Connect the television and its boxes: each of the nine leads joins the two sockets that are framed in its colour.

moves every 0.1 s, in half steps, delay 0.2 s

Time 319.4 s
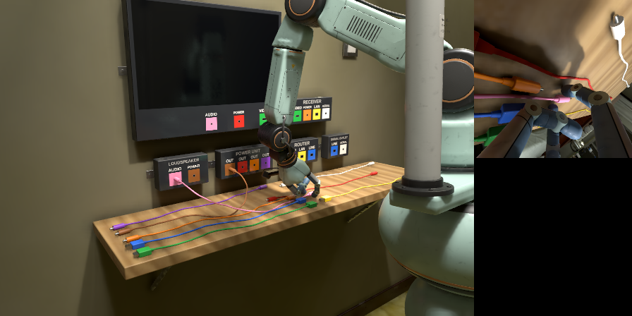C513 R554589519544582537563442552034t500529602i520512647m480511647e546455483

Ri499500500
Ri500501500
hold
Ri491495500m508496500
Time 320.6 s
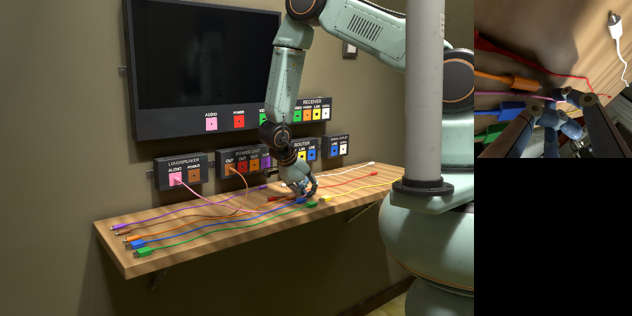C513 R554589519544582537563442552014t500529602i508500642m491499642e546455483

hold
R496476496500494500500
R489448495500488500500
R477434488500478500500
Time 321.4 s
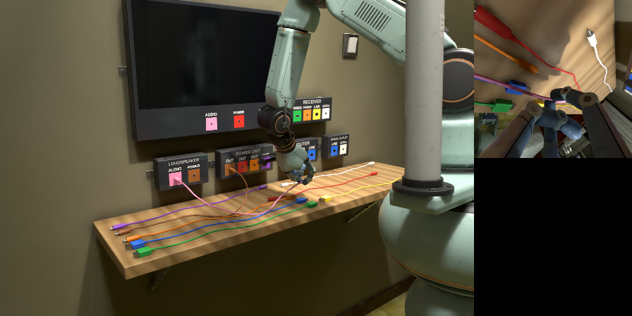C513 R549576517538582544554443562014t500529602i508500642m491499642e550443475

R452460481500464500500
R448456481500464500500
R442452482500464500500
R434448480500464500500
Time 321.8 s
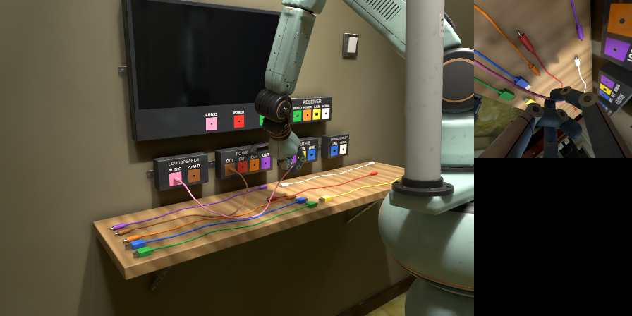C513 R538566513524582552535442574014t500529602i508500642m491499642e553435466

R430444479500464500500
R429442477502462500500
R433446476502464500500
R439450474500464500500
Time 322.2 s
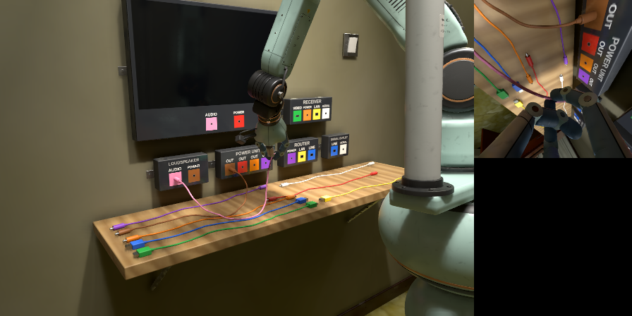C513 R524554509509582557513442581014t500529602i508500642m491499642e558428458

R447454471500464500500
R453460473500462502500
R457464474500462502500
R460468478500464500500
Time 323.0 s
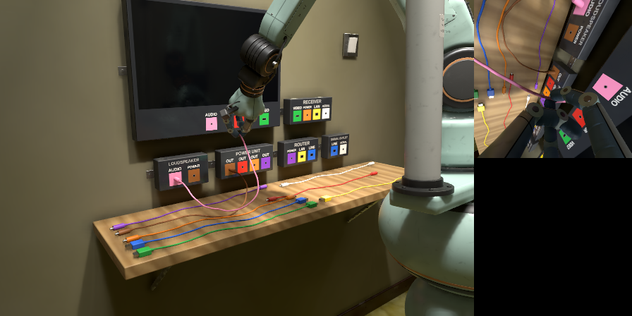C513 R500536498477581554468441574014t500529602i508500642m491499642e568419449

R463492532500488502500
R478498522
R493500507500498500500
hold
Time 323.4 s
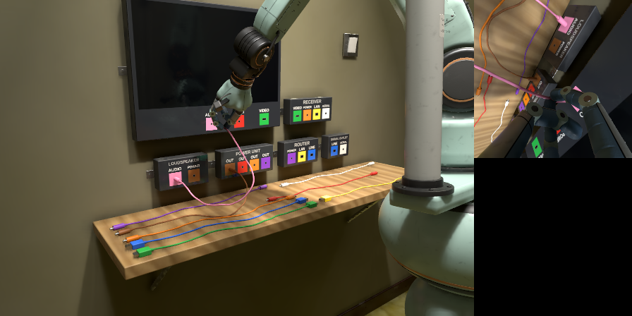C513 R489532502467581549455441567014t500529602i508500642m491499642e568420452

hold
hold
hold
hold
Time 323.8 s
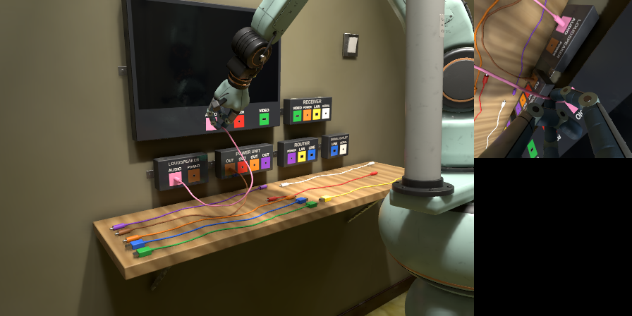C513 R488531503467581549454441566014t500529602i508500642m491499642e567420452

hold
R500500502
R496504504
R495506507
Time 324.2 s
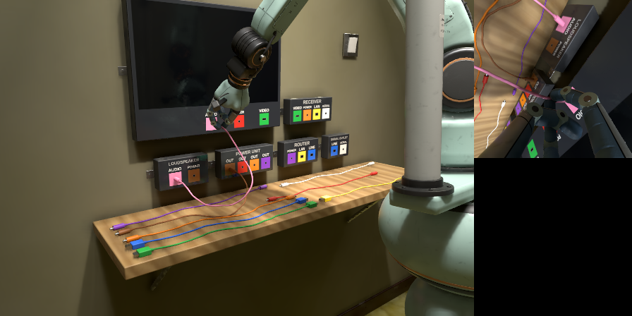C513 R488531503467581549454441566014t500529602i508500642m491499642e567420452

R493506507
R493502507
R495500507
R496500504
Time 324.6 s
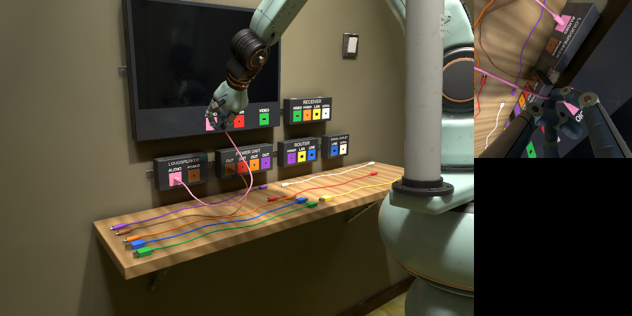C513 R487532504467581549454441567014t500529602i508500642m491499642e566421453

R496500504
R497500506
R500500500
hold
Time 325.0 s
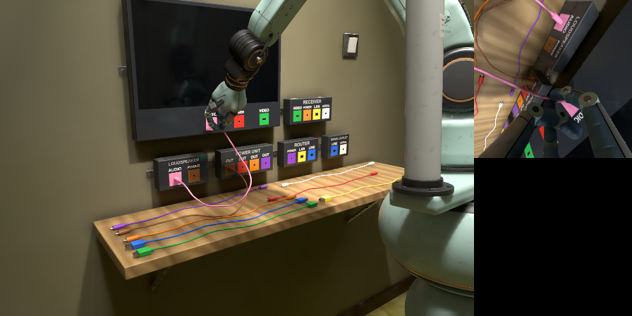C513 R486533505467581549454441567014t500529602i508499642m491499641e565422453

hold
hold
hold
hold
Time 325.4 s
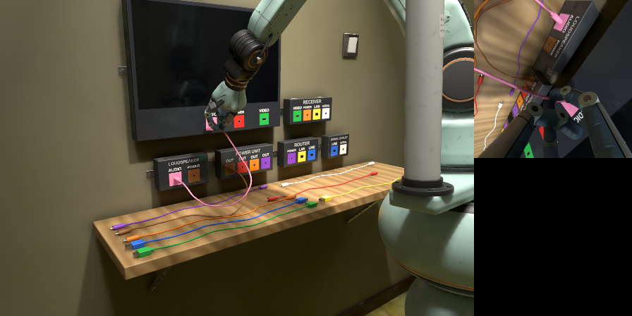C513 R486533505467581549454441567014t500529602i508498641m491498641e565422453

R500498502
R498494504
R498492502
R498492502
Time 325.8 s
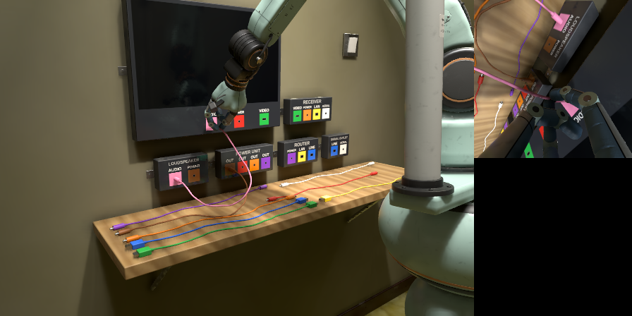C513 R486532505467581549454441567014t500529602i508498641m491498641e566422453

R498494502
R498494502
R496496500
R496500498
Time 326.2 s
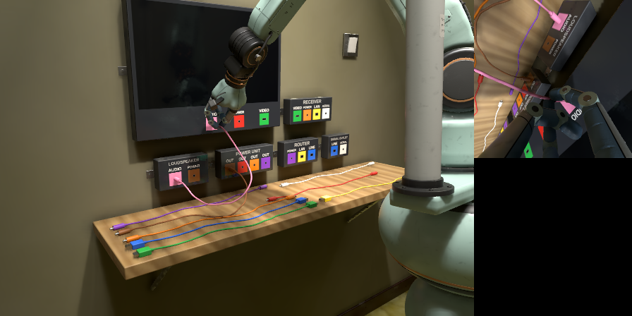C513 R486531505467581549454441567015t500529602i508498641m491497641e566421453

R500504502
R505504506
R501502506
R496500502
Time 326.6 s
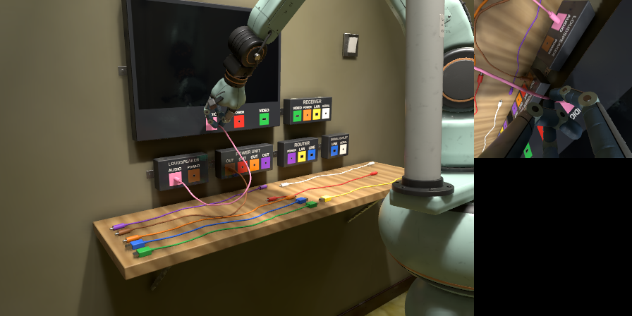C513 R486531505467581549455441567014t500529602i508498641m491498641e566421453

R494500503
hold
hold
hold
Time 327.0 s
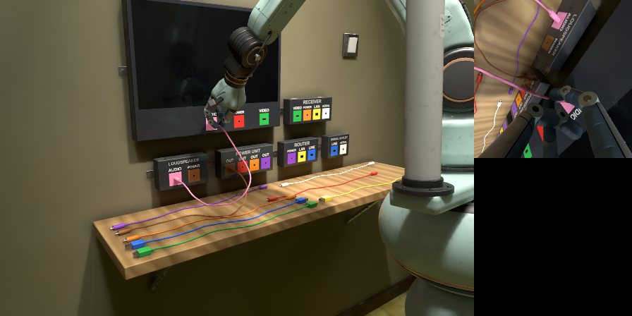C513 R486531506467581549454441567015t500529602i508498641m491497641e566421453

hold
R495502511500500502500
R492500519502500504500
R488500521504500504500
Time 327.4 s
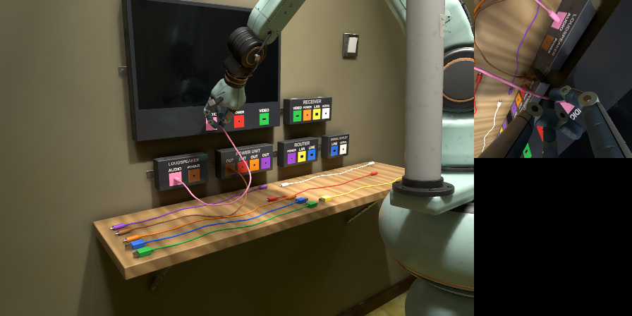C513 R486531506467581549454441567015t500529602i508498641m491497641e566422453

R488500521504500502500
R486500523504500504500
R482502526504500504500i484505493m516506494
R481502528506500503500i483506493m517507494
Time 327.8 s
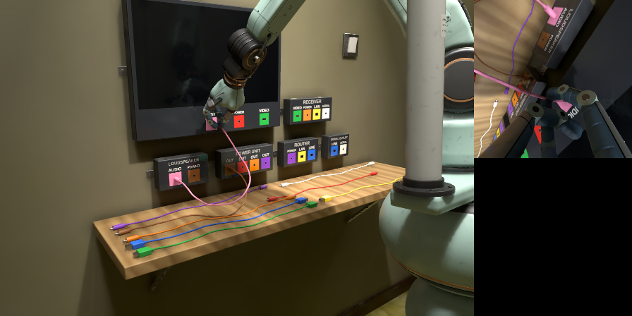C513 R485531509465579551456439565018t500529602i508493639m491492638e565422454

R479502530506500503500
R482504524
R486504519
R493506511
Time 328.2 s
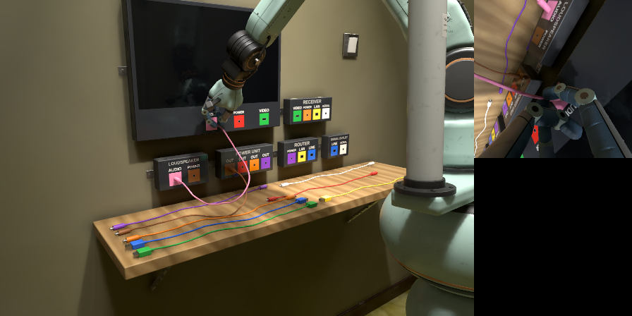C513 R483530511464576553457435563024t500529602i508487635m491486635e564423455

R502506500
R507506489
R511506485
R507504489i482503491m517504492
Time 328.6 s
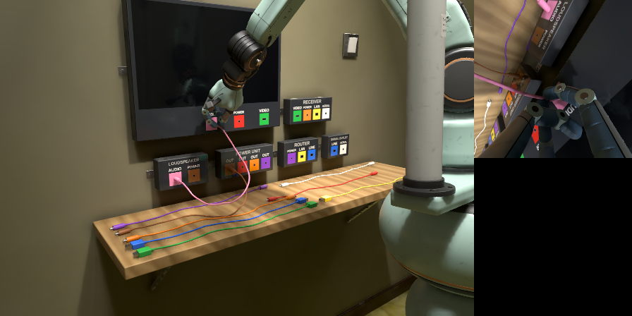C513 R484530510463576554457435563021t500529602i508489637m492489637e564423455

R504502496i481498489m518499490
Ri481496487m518497488
hold
Ri504503502m495504502
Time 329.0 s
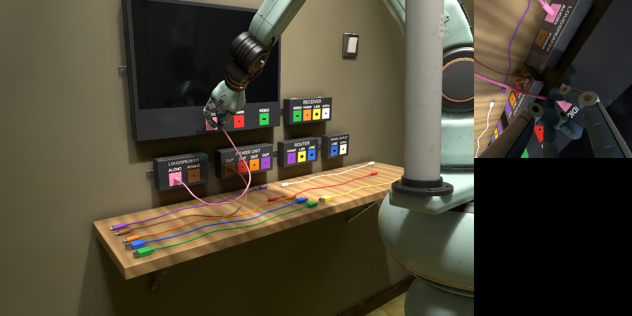C513 R485531508463576554457435563015t500529602i508498641m492497640e565422454

Ri510506499m490506499
Ri510506499m490506499
Ri510506498m490506498
Ri513510504m488510504
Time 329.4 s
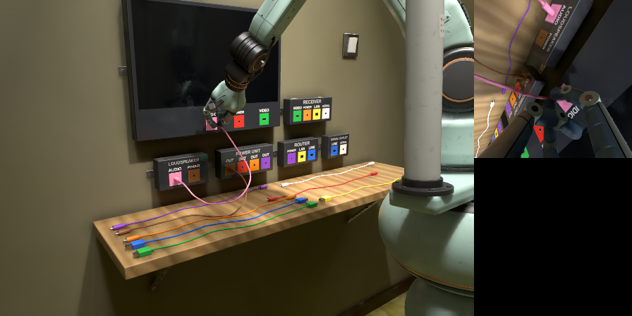C513 R485531508463576554457435563018t500529602i511500641m489500641e565422454

Ri508509506m493509506
Ri503507506m497507506
hold
hold
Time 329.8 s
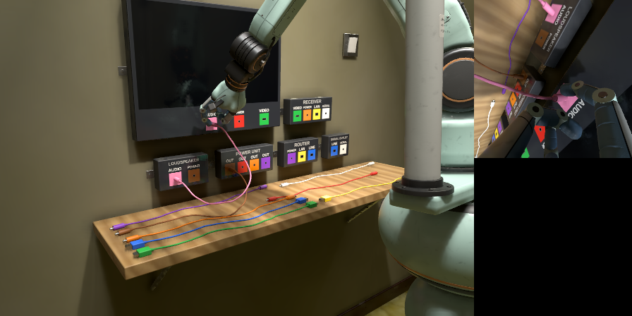C513 R485531508463576554457435563038t500529602i524509643m476509643e565422454

Ri499501501m501501501
hold
hold
R514486481500502500500
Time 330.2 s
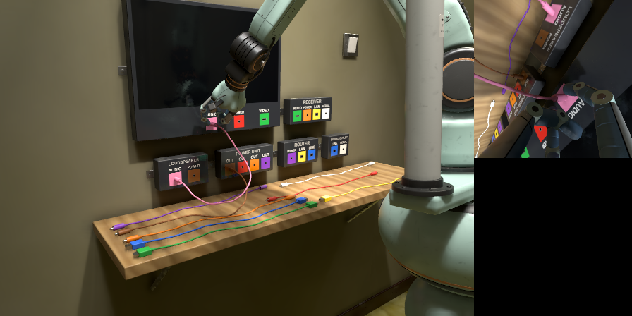C513 R485531508463576554457435563039t500529602i524513646m476513646e565422454

R530470463500506500500
R550456459500514500500
R561450470500526500500
R563462486498534500500
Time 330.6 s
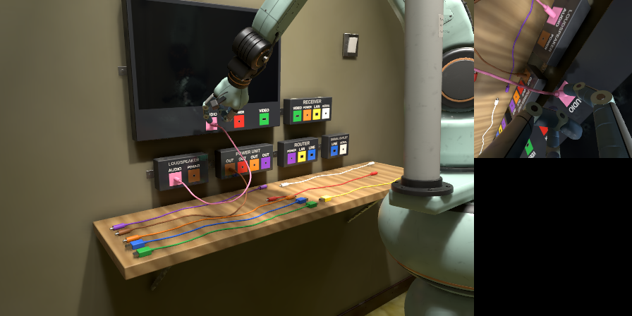C513 R488528504464576555459435563039t500529602i523513647m477513647e569419451

R561486504498536498500
R562512516498536498500
R564530520498538498500
R568546521496538498500
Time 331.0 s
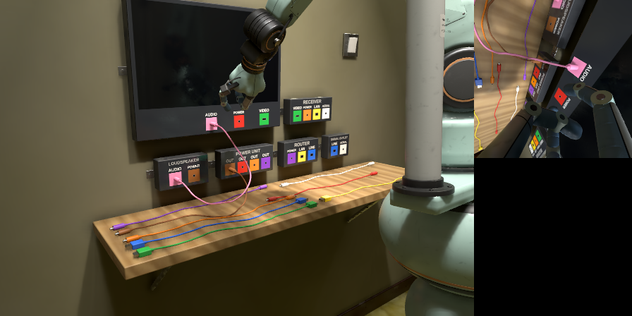C513 R502520501477576561474435571039t500529602i523513647m477513647e578414446

R570560521496538498500
R570568521496538498500
R568574519496536498500
R568580517496538498500
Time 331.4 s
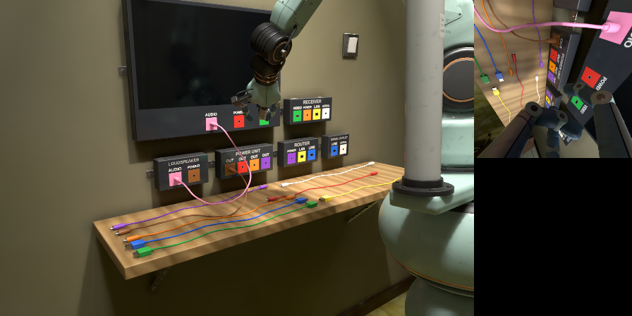C513 R518530505495578563495437578039t500529602i523513647m477513647e575416449

R566582516496538500500
R558578512498536500500
R553576509498536500500
R543572504500536500500
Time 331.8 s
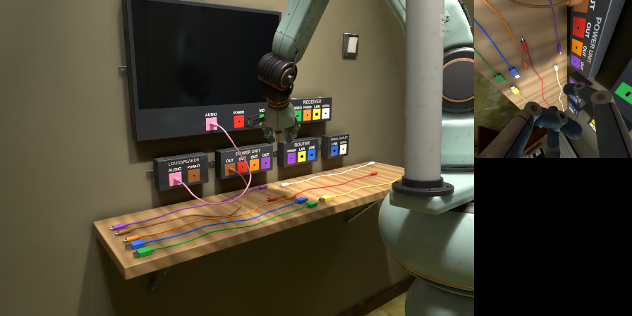C513 R533547509513580559517440578039t500529602i523513647m477513647e566422456

R534566497500536500500
R523560492502538498500
R513556487502536498500
R502562480504536498500
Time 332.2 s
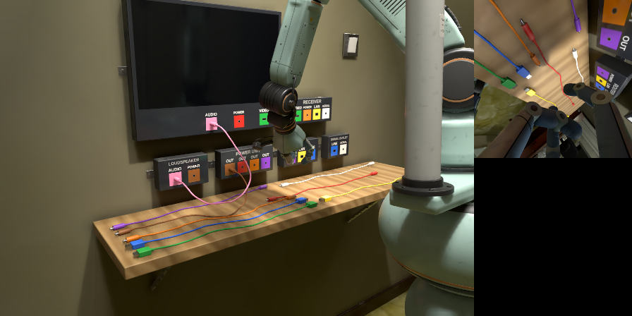C513 R543563510528580553538440570039t500529602i523513647m477513647e555433464

R494566477504534498500
R492562483502522498500
R495552490502510500500
R498530496500504500500
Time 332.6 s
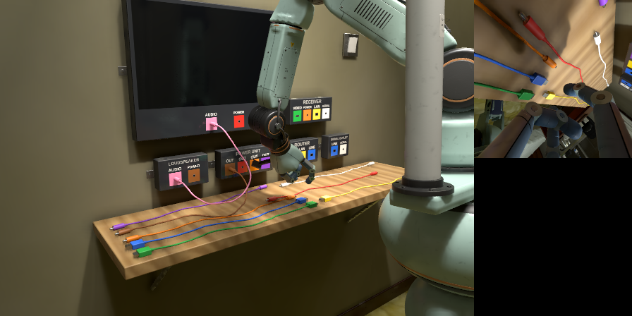C513 R545577506544578545555438556039t500529602i523513647m477513647e543446468

hold
R500500500
hold
hold
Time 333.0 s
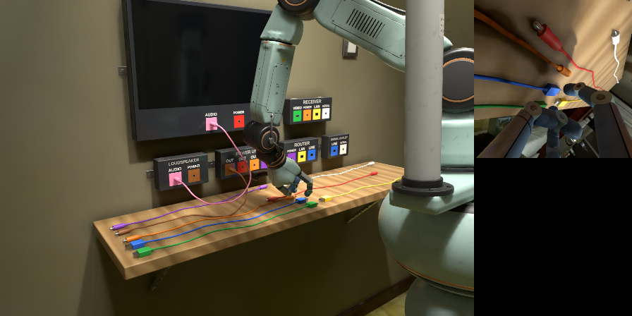C513 R544584504546578543557437553039t500529602i523513647m477513647e539453469

R498504500500502500500
R496508498
R496510500500502500500
R496510500500504500500
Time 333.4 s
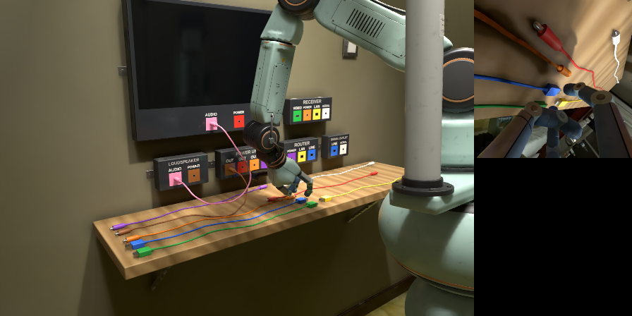C513 R544584504546578542558437552039t500529602i523513647m477513647e539453469

R498512500
R500512500
R500510500
R498508500
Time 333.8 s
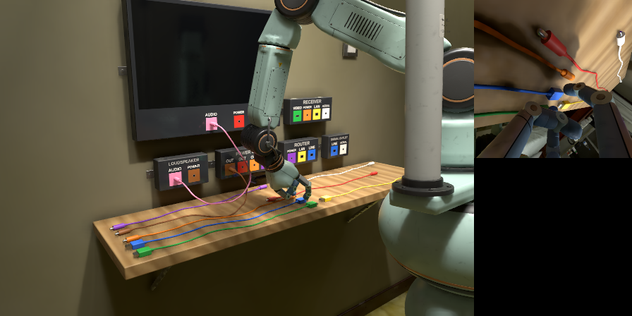C513 R543587504547578541559437551039t500529602i523513647m477513647e537455470

R498510500
R500512500
R500512500
R500510500
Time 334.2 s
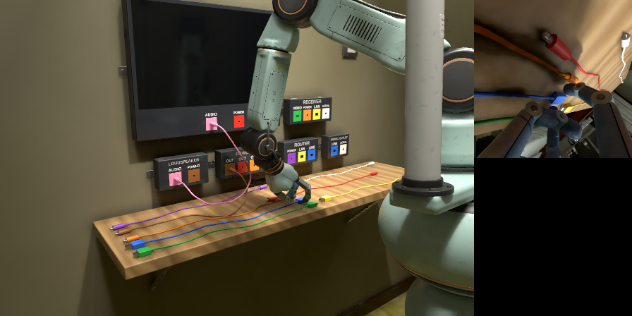C513 R543589504547578541558437551039t500529602i523513647m477513647e536457470

R500500500i500499500
Ri500497500m501498500
Ri499496499m501498500
hold
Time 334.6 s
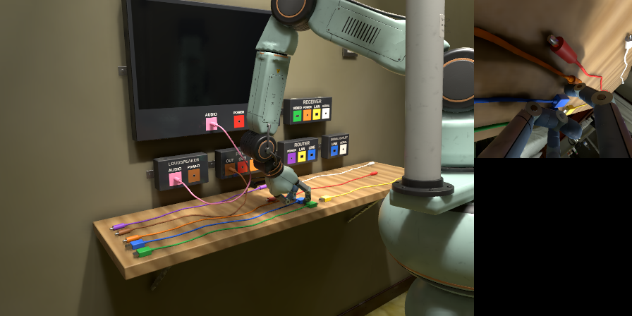C513 R543590504547578542558437551040t500529602i523515647m477514647e536458471

hold
hold
R500498500i499498500
Ri499499500
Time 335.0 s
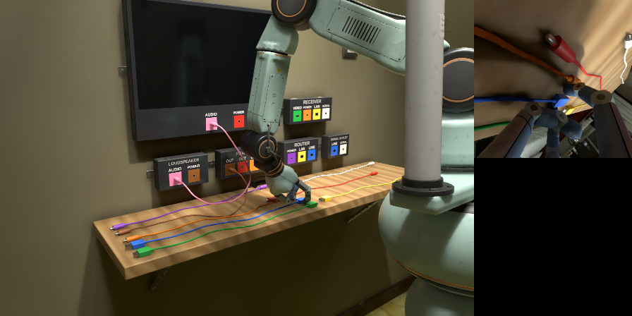C513 R543590504547578541558437551038t500529602i523513646m477513647e536458471

R500498500
Ri500501500
Ri501501500m500501500
Ri501501500
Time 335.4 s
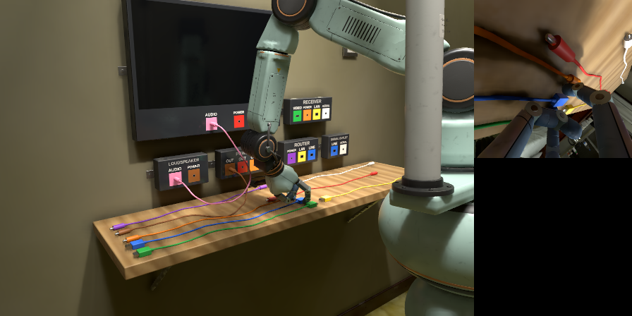C513 R543590504547578541559437551037t500529602i522512646m477513647e536458471

hold
Ri488494501m512493500
Ri485492497m515491496
Ri484491496m516490496
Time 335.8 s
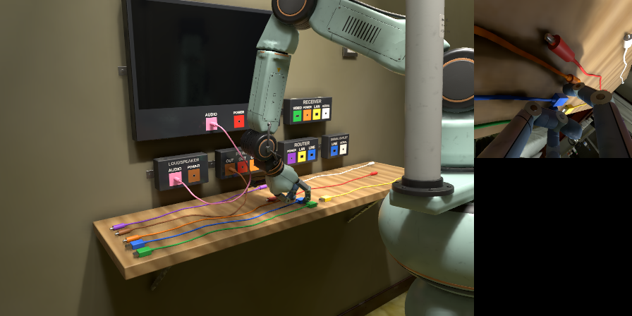C513 R543589504547578541559437551038t500529602i523513646m478513647e536458471

Ri481488491m518489492
Ri479488488m519489489
Ri479489487m520489489
hold
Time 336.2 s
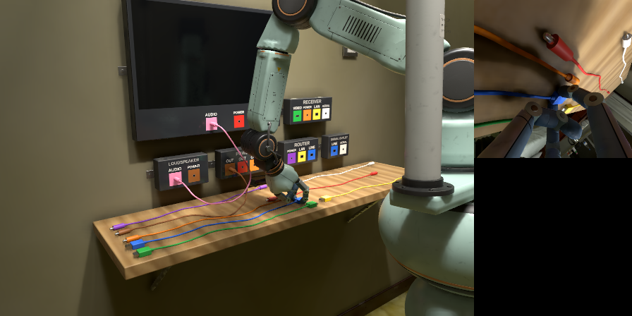C513 R543589505547578542558437551026t500529602i516508647m485508647e536457470

Ri480492488m520492489
Ri480493489
hold
hold
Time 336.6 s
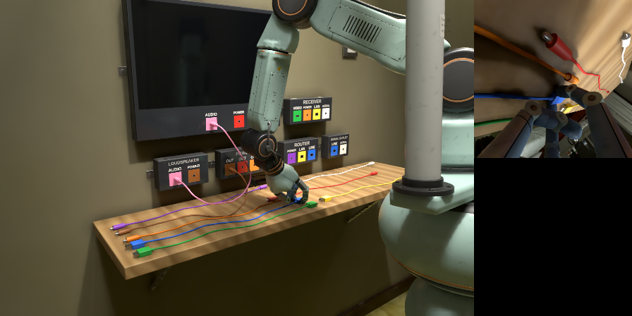C513 R543589505548577542558437551025t500529602i515505646m485506647e536457470

R507482507498496500500
R516458519498488500500
R534450537500478500500
R550456553500470500500
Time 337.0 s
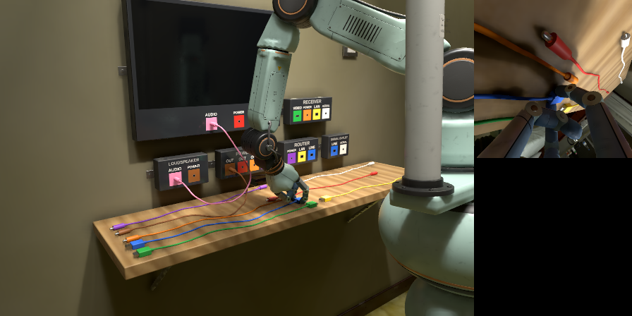C513 R544587505547578542558437552024t500529602i515503645m485503646e537456471

R558468563500464500500
R557478565502462500500
R557484565502464500500
R557486569500464500500
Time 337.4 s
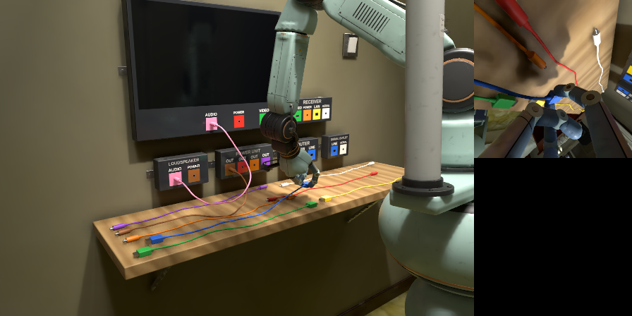C513 R553578516537578551545437563023t500529602i515501645m485502646e548445475

R559490570500464500500
R560490574502464500500
R560488578502462500500
R560486580502462500500
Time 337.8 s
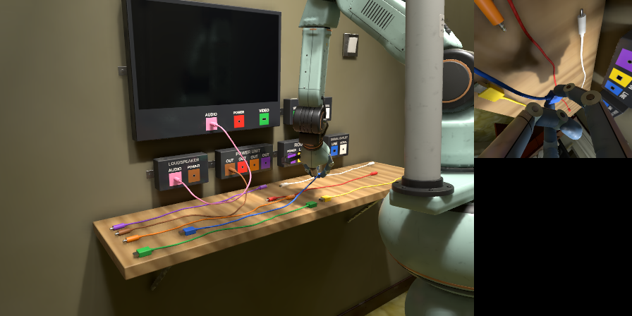C513 R566575531522578559527437573023t500529602i515501645m485502646e562441485

R560484580502464500500
R562484576504464502500
R561486568504462502500
R560490558502462500500
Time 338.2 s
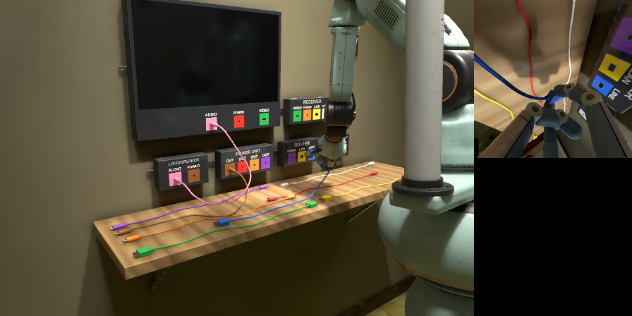C513 R579572549505577563506436577023t500529602i515501645m485502646e580439495

R557492549502462500500
R555494543502462502500
R552494541502462502500
R549494543504462502500
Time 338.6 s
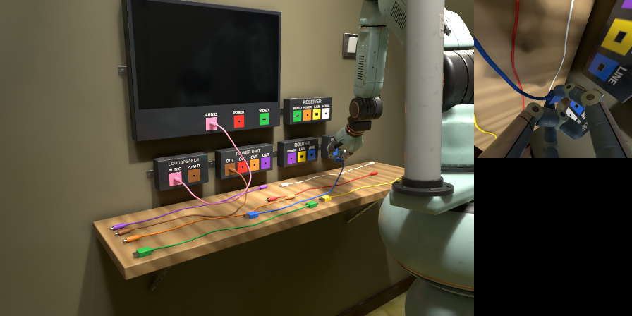C513 R592570562487576564485435574023t500529602i515501645m485502646e599438500

R535496553502464502500
R522498562502466500500
R504500558502476500500
R488500545500488500500
